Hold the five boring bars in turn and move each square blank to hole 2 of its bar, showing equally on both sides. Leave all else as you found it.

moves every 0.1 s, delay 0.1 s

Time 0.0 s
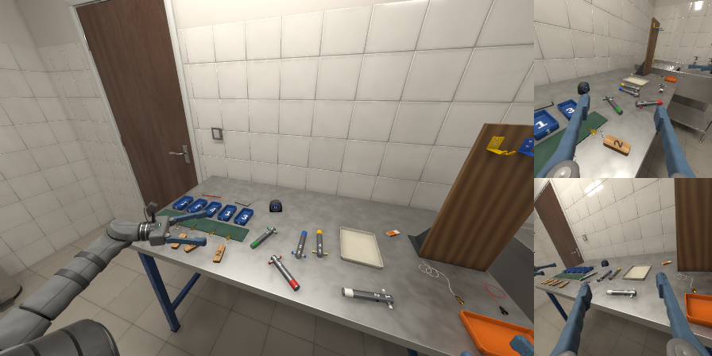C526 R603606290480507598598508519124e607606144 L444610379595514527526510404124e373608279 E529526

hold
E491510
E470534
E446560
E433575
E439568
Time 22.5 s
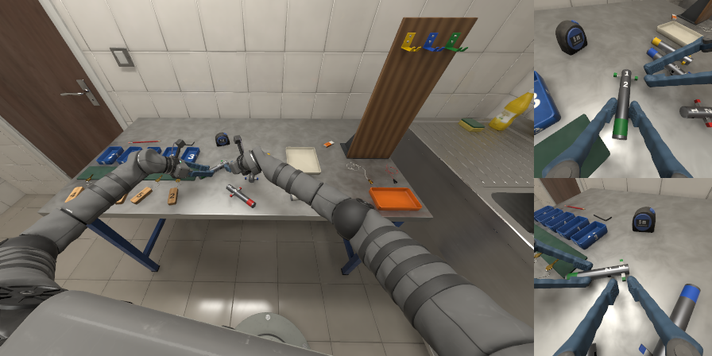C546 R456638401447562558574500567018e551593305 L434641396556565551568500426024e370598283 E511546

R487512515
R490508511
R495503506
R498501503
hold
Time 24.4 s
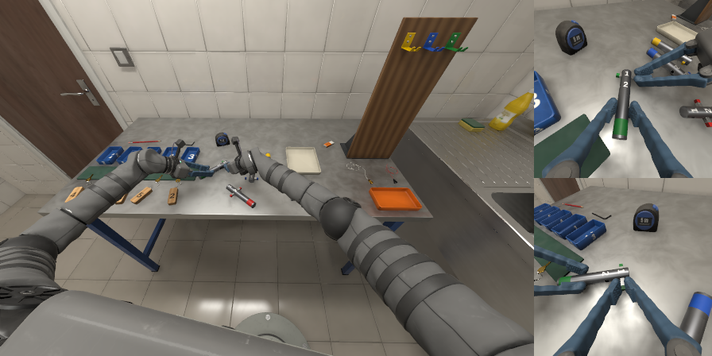C546 R455641403447562558574500568006e546593304 L434641396556565551567500426024e370598283 E511546

R518500481
R515500483
R509499488
R503500492
R493500490
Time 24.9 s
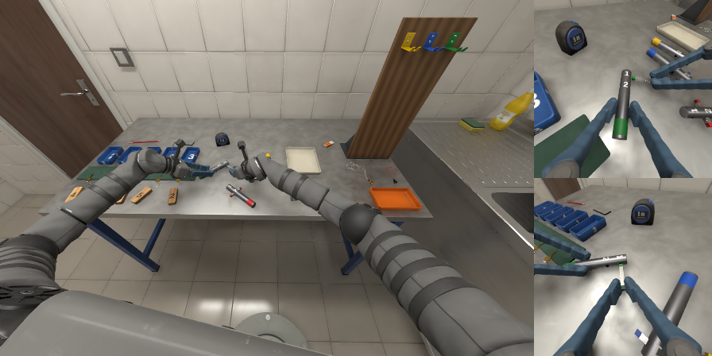C546 R460641396447562558573500568006e558597303 L434640396556565551567500426024e370598283 E511546

R485500487
R483500486
R486500489
R491500494
hold
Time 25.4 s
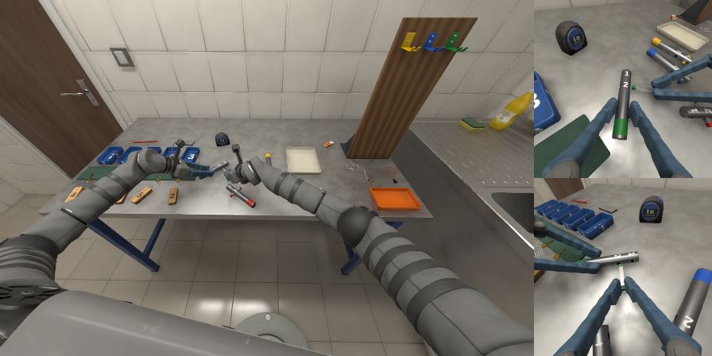C546 R455641392447562557573500568006e555598303 L434641396556565551567500426024e370598283 E511546

hold
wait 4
R500499501
hold
R498499503
R497500504
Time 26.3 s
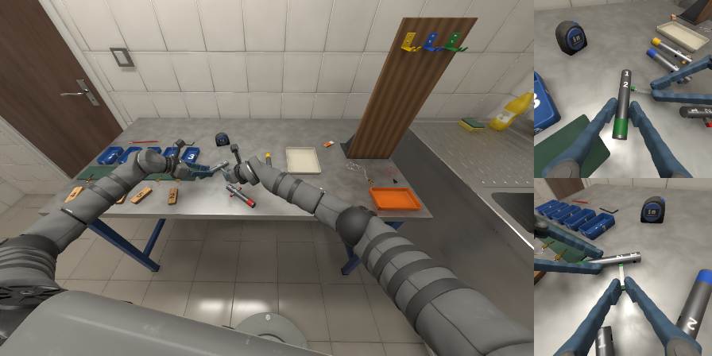C546 R454641392447562557573500568006e555598303 L434641396556565551567500426024e370598283 E511546

hold
R499500502
hold
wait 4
R499500500
R498500502
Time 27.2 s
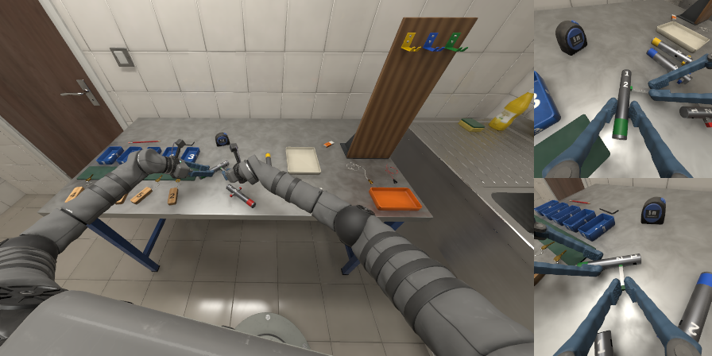C546 R454641393447562557573500568006e553597303 L434641396556565551567500426024e370598283 E511546

R493500506e490492504
R489500511e483485506
R485500516e474482506
R484500517
R488500513
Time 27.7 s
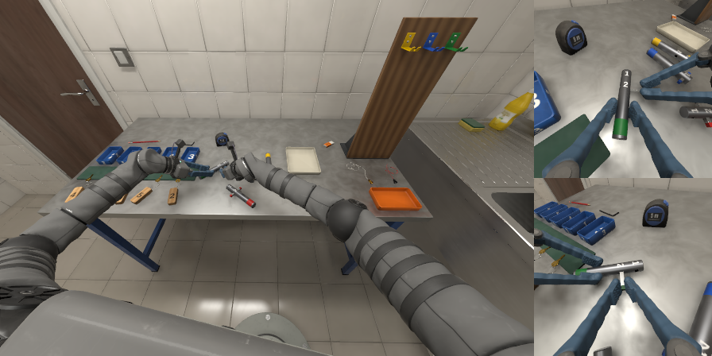C546 R449641398447562557573500568006e545592305 L434641396556565551568500426024e370598283 E511546

R493500508
R497500504
R499500502500500500511 L500499499500500500516
hold
hold
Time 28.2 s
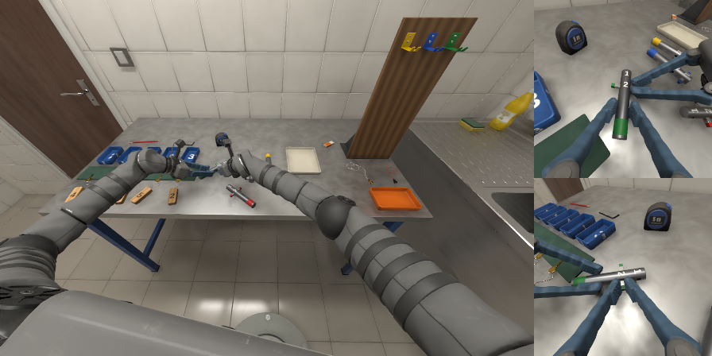C546 R447641400447562557573500568006e541590304 L434641396556565551568500426024e370598283 E511546

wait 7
L500501500
hold
hold
hold
R505487495 L498486497499498500500
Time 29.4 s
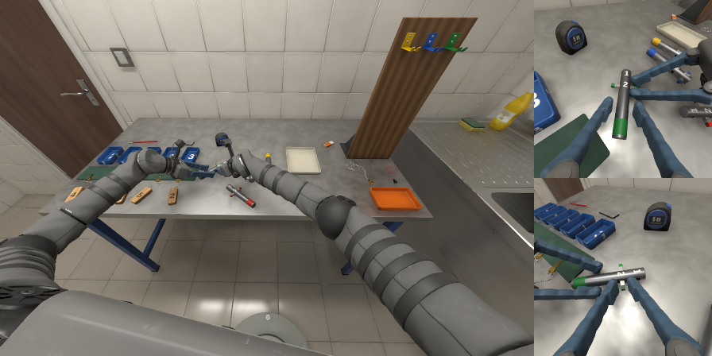C546 R447641400447562557573500568017e541590304 L434641395556565551567500426040e370598283 E511546

R512475491500498500500 L500473496499496500500
R528469487500495500500 L516467501497490500500
R541473485499492499500 L535471509495485499500
R552480484499490499500 L551479517494481498500
R557485483499488499500 L556485521494480498500
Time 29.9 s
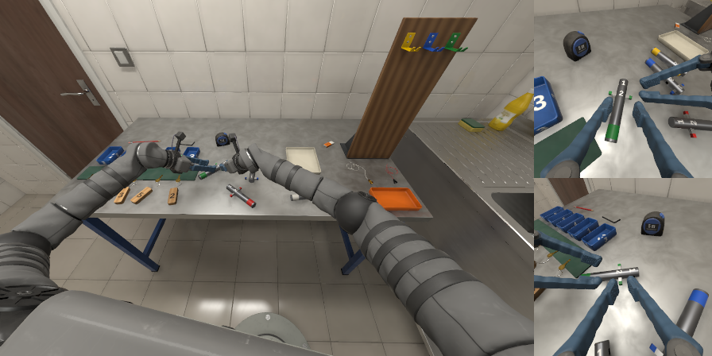C546 R457632396444563554569500572017e561589308 L442630397550567555576496436040e372596288 E511546

R559490483499488500500 L558490523494479497500
R560493485499488500500 L559493524495479497500
R560496485499488500500 L559496524495478496500
R560497486499488499500 L559498524495478496500e554505542
R559499486499488499500 L558500524496479495500e544480547
